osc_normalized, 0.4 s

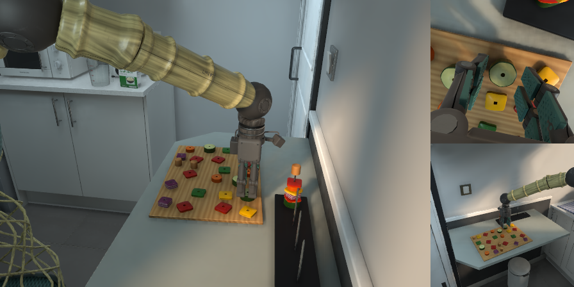R 887 -355 48, -1 1 -100, -37 -93 0, 49. Camera 637 -1072 525, 20 88 -43, 98 -22 1

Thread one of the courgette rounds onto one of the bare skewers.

[-0.001, 0.001, -0.078, 0.000, 0.000, 0.000, 0.12]
